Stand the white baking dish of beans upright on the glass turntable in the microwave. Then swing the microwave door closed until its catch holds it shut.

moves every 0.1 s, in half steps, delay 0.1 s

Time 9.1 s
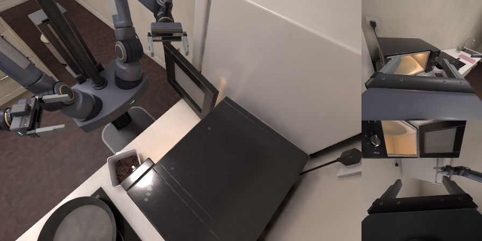C563 R410616318596512525474509596110e336575371 L489606369514507401402489485110e424584477

hold
R502504500496498500500
R508508498488496500500
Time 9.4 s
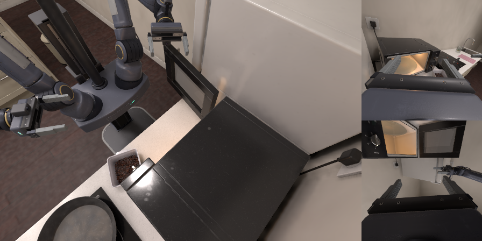C563 R410617318596513525474510596110e336575371 L489606369514507401402489485110e424584477

R518520495472494501500
R530532493456490502500
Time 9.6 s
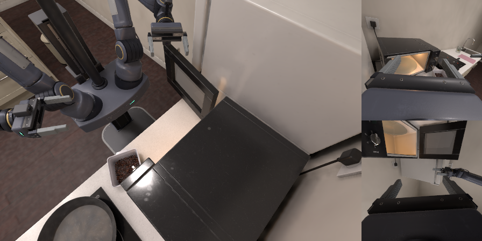C563 R411619317595515526471518594110e336574369 L489606369514507401402489485110e424584477

R538540491446486502500
R542546489438482500500
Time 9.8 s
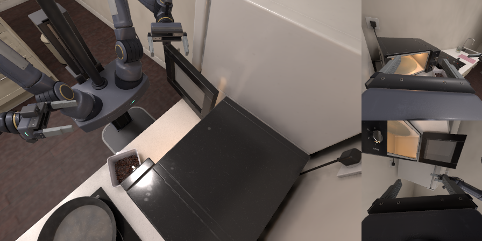C563 R416623316594521527467536587110e335574365 L489606369514507401402489485110e424584477

R542550487434482500500
R542550487434482502500
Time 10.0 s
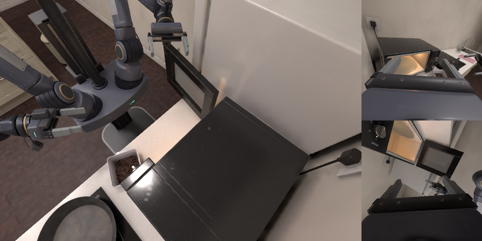C563 R419627315592526528462551577110e335574362 L489607369514507401402489485110e424584477

R544550488434482502500
R544550488434482502500
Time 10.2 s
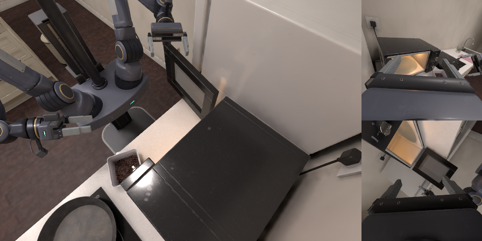C563 R425633314590535527456571556110e336574355 L489607369514507401402489485110e424584477

R545550486432484502500
R545550486430486504500
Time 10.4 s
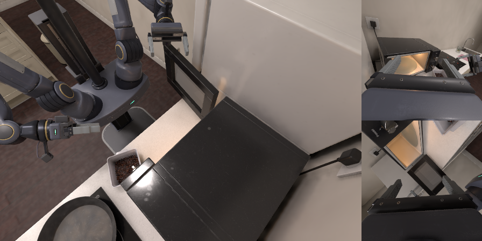C563 R430639312588541523453581534110e337574351 L489607369514507401402489485110e424584477

R543550485432490506500
R541548483434494510500
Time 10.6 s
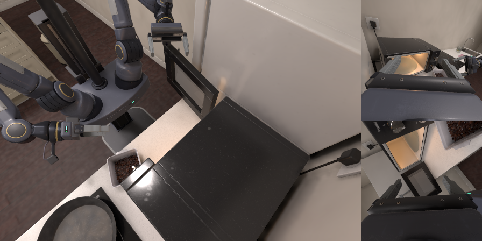C563 R435644311586548515450586511110e337574348 L489607369514507401402489485110e424584477

R537544483440500512500
R533540483446508512500
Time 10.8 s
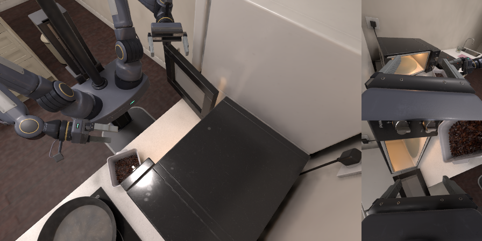C563 R439649309584554505447584491110e338574346 L489607369514507401402489485110e424584477

R524534487454512512500
R520528489460514513500
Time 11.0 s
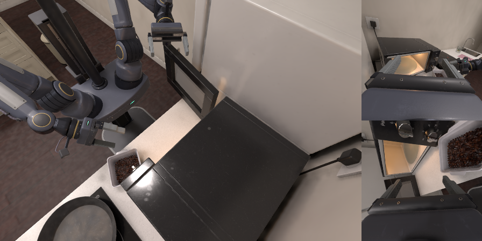C563 R442653307582557492443579479110e338574344 L490607369514507401402489485110e424584477

R516520493466514511500
R508518496474510511500
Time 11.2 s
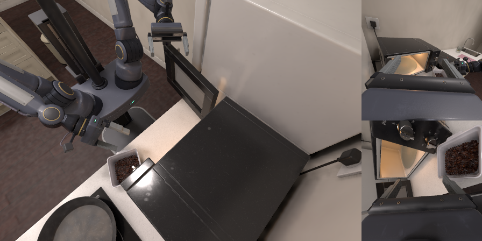C563 R444655306579559480438573472110e339575341 L490607369514507401402489485110e424584477

R506512500480508509460
R506508500484506505460
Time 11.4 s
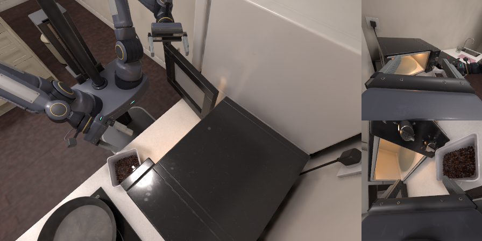C563 R444657306576560474435569468110e340575340 L489607369514507401402489485110e424584477

R508508502482506505460
R508512502476506509500
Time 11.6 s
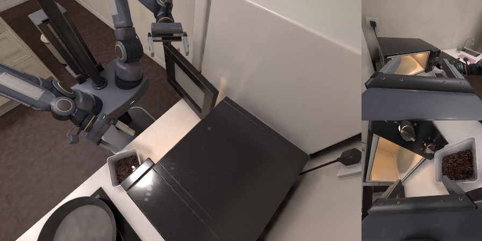C563 R445657306574560470433566466110e341575339 L490607369514507401402489485110e424584477

R510516504468508513460
R510518508463508517460e553500466
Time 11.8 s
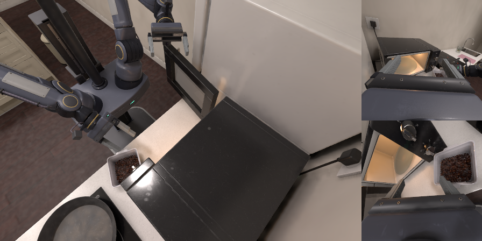C563 R447659307570559460429558460079e345575334 L489607369514507401402489485110e424584477

R510516510463510519460
R510514512463510521473
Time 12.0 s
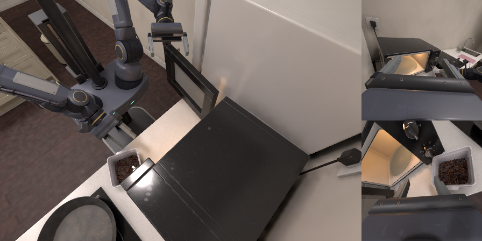C563 R448661308565557450424547455050e352575331 L489607368514507401402489485110e424584477

R508514512465510523500
R507512516463510527500
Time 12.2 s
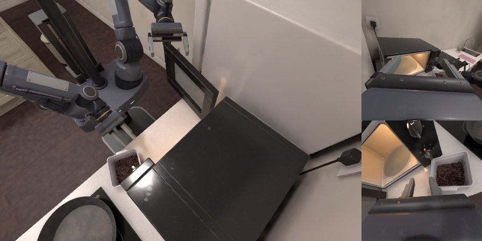C563 R449663309558556441419534453038e361576328 L490607369515507401402489485110e424584477

R507512518461512531500
R505514524459512537500
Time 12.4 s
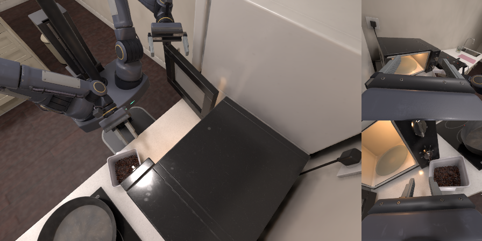C563 R450664311550553431414518452038e373577327 L490607368515507401402489485110e424584477

R505514526458514543500
R503512528460516547500
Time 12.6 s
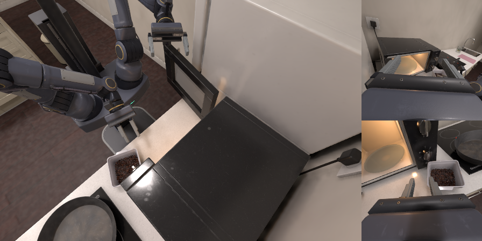C563 R450666314538548421411498455038e387579329 L490607369515507401402489485110e424584477

R501510526466516545500
R499506522475512533500
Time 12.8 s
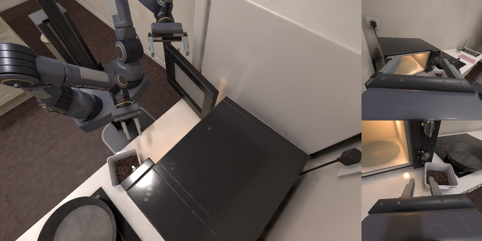C563 R451667317526543414410477462038e399583333 L490607369515507401402489485110e424584477

R498502512485508519500 L496498500
R498500506494502510500
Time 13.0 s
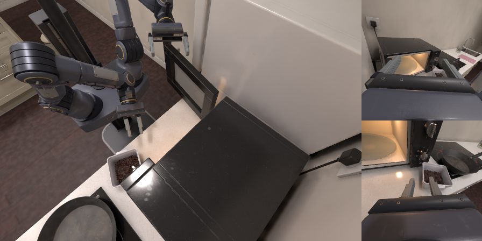C563 R451668319520540410412468466038e404584335 L490607369515507401402489485110e424584477

R498500502
hold
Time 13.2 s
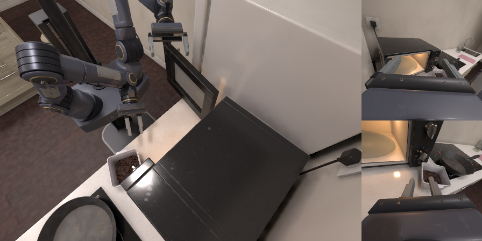C563 R451668319519539410412466466038e404585336 L490607369514507401402489485110e424584477

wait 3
R496498498
hold
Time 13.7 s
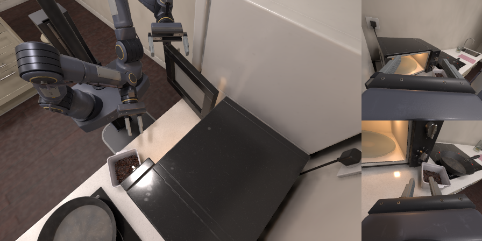C563 R451668319519540410412466466038e404585336 L490607369514507401402489485110e424584477

hold
hold
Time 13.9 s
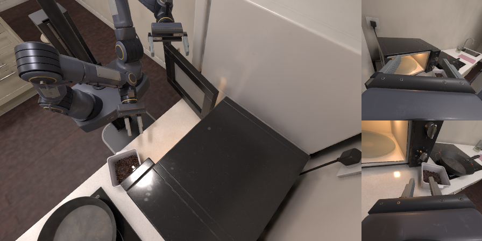C563 R451668319519540410412466466038e404585336 L490607369514507401402489485110e424584477

R498506490
R499514478
